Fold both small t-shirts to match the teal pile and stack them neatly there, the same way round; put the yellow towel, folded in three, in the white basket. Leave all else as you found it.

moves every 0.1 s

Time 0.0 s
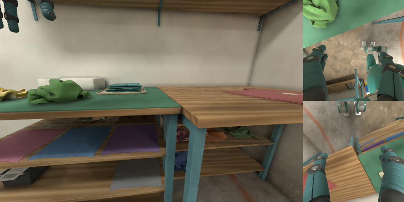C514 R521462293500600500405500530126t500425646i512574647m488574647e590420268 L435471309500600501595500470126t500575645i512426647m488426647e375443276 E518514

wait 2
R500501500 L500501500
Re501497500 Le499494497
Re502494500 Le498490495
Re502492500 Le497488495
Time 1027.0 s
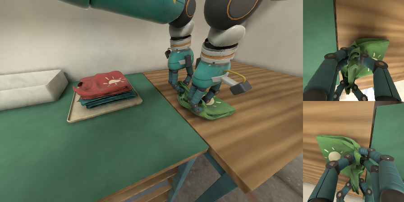C536 R541547312518596520410524465000t500500644i512520643m488512650e595459278 L532547337521597511590476537000t500511644i512497646m488496645e463480282 E500536

R513500492 L513500493 B507512501
R511499494 L511500494 B506511501
R511500494 L511500494500501500500 B506509501
R509500495 L509499495 B505508501
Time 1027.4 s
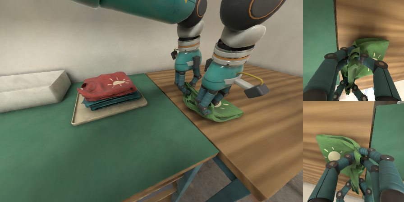C536 R546547310518596520410524465000t500500644i512520643m488512650e599457276 L537547335521597511590476536000t500511644i512497646m488496645e467480281 E500536

R507500496 L507500497 B504507500
R505500496 L506501497 B503505500
R504500497 B502503500
L502500499
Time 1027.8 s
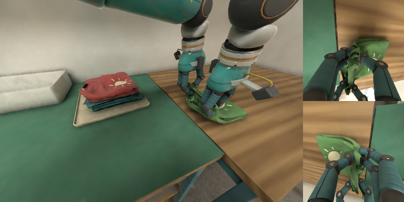C536 R548547308518596520410524465000t500500644i512520643m488512650e601457275 L539547333521597511590476536000t500511644i512497646m488496645e468480281 E500536

hold
hold
hold
hold
R500499500 L500499500
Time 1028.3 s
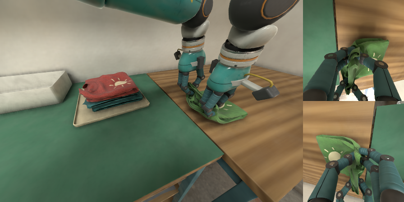C536 R548547308518596520410524465000t500500644i512520643m488512650e601457275 L539547333521597511590476536000t500511644i512497646m488496645e468480281 E500536

R500498500 L500498500e495500505
R500498500e504503504 L500497501e490502511
R500499500e506506507 Le486506517
R500497502501500500500e508508508 Le485507520
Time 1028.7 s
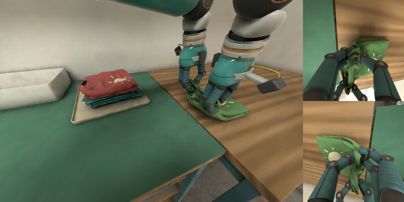C536 R548542308518596520410524465000t500500644i512520643m488512650e602454277 L539542333521597511590476536000t500511644i512497646m488496645e465476284 E500536

Re509510508 Le485509521
Re508512508 L500497500e486511520
Re508513507 Le488513518
R500498500e507514506 Le491513516
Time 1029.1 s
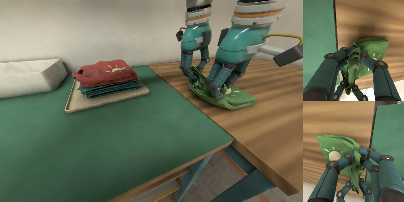C536 R548531309518596521410524465000t500500644i512520643m488512650e606448281 L539531334522597511590476536000t500511644i512497646m488496645e459470294 E500536

R500500500e506514505 L500499500e493513514
Re504512504 Le495512511
R500500500e503511503 L501500500e497510508
R499500500e502509502 Le499507506
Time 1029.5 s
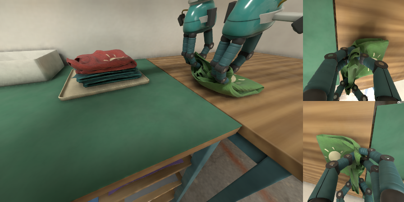C536 R548521310518596521410524465000t500500644i512520643m488512650e608444284 L539521335522597511590476536000t500511644i512497646m488496645e457466300 E500536

R500502500e500507502 L500502500
R500501500499500500500
L500500500
hold
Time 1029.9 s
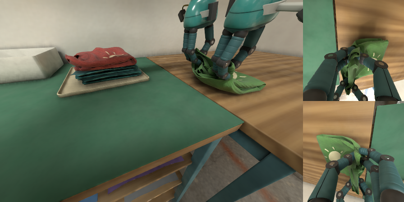C536 R548520311518596520410524465000t500500644i512520643m488512650e608443284 L539519336522597511590476536000t500511644i512497646m488496645e456466301 E500536

hold
hold
hold
R499498500 L499499500
R498496500 L498496500
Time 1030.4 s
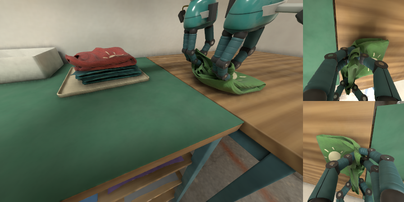C536 R548519311518596520410524465000t500500644i512520643m488512650e608443284 L539520336521597511590476536000t500511644i512497646m488496645e456466301 E500536

R497493501 L497492501500499500500
R497491501500499500500 L496491501
R496488502 L494489501499499501500
R495486502500499501500 L493487502
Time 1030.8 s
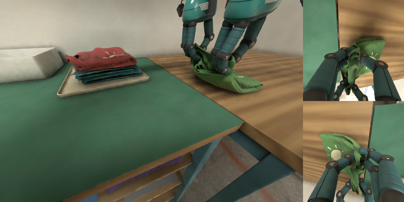C536 R547515311518596520410524464000t500500644i512520643m488512650e607442284 L537516336521597511590477537000t500511644i512497646m488496645e455463301 E500536

R493486503499499501500 L492486503499499500500
R493487503 L492486503500498500500
R493488503500499500500 L492487503
R493488504500499501500 L492488504500499501500
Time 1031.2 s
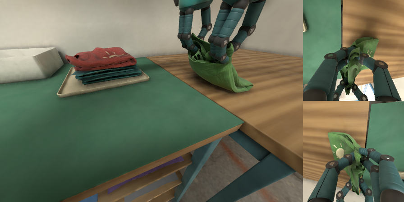C536 R544510312516597520410523462000t500500644i512520643m488512650e606439285 L533510337520597511589477539000t500511644i512497646m488496645e453460302 E500536

R493488505500499501500 L492488504
R492488505 L492488504
R491489505 L490489505500499501500
R490489506500499501500 L490489506
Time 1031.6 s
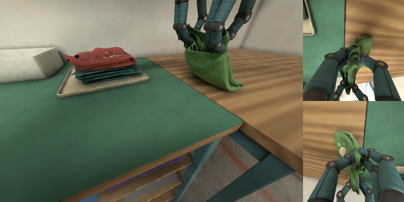C536 R540504314515597520410522461000t500500644i512520643m488512650e603437286 L530505339519598511589478540000t500511644i512497646m488496645e451457302 E500536

R491489506 L490489507
R491490506 L490490507500499501500
R491492506501499500500 L490492506
R492493506501499501500 L492493505
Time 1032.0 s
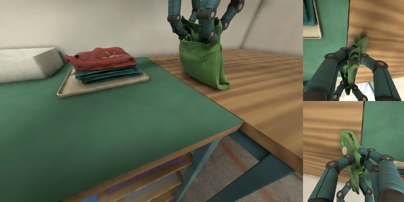C536 R536500317514597521411521460000t500500644i512520643m488512650e600436287 L525500342518598511589479541000t500511644i512497646m488496645e449455302 E500536

R494494505 L494495504
R495496503 L496496503
hold
L499499501
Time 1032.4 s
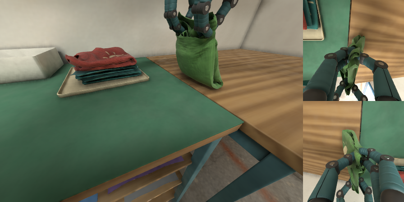C536 R534498319513597521411521460000t500500644i512520643m488512650e599435288 L523499343518598511589479541000t500511644i512497646m488496645e447454302 E500536

hold
hold
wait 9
R499497501 L499498501
R498494502 L498495501
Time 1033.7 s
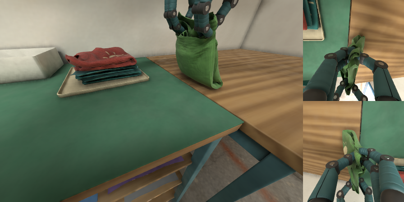C536 R534498319513597521411521460000t500500644i512520643m488512650e599435288 L523498343518598511589479541000t500511644i512497646m488496645e447454302 E500536

R496491503 L496490502
R495489503e495492500 L494488503
R493486504 L493486505501499500500
R492485505 L492485505
